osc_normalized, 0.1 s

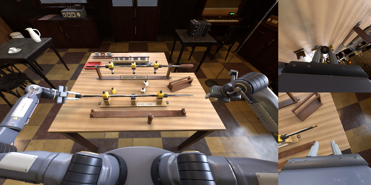R 395 -418 217, 41 -10 -91, -23 -97 0, 42. L 497 449 98, 39 -64 -67, 87 1 50, 27. Base. Head 0 50. Camera 49 0 676, 64 0 -77, 0 -100 0

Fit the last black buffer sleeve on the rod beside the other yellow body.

[0.000, 0.000, 0.000, 0.000, 0.000, 0.000, 0.24, 0.003, -0.128, 0.002, 0.000, 0.000, 0.000, 0.70, 0.000, 0.000, 0.000, 0.000, 0.000]
